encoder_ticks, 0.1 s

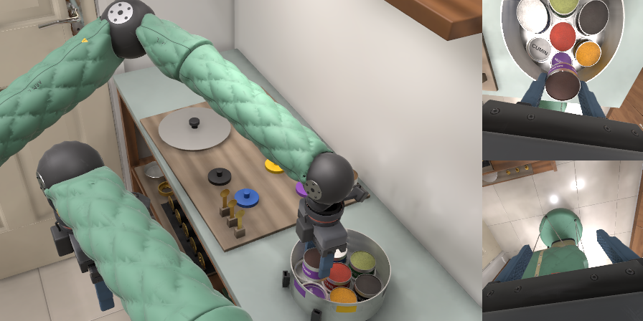R joints 130 45 -87 144 -48 86 -82, 348 -101 261, 0 0 -100, 0 -100 0, 110. L joints 117 11 -112 92 117 -75 63, 752 -136 122, 0 0 -100, -14 -99 0, 53. Torso joints 468. Base. Camera 283 -725 975, 35 69 -63, 89 -45 1
3531,2557,1062,3683,1504,3025,1117,110,3383,2178,772,3090,3376,1200,2770,53,468,0,0,2048

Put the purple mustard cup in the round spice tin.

3531,2557,1062,3682,1504,3025,1117,110,3375,2179,769,3094,3368,1207,2775,43,468,0,0,2048
